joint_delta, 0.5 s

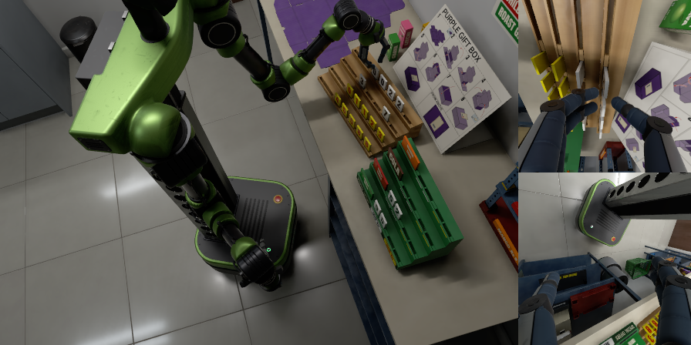R joints 42 -12 135 4 -110 -162, 279 -345 925, -17 46 -87, -52 71 48, 126, tips 0 -75 146, 12 74 147, -12 74 147. L joints 28 14 120 8 -88 -165, 541 403 1024, 22 -19 -96, 83 56 8, 18, tips 0 18 145, 12 -17 147, -12 -17 147. Torso joints 634. Base. Camera 497 -622 2210, -22 41 -89, 97 19 -15

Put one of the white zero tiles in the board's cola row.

R500500500500501500500m500500500 L498474476496551491499t500500500i500500500m500500500 B500500500
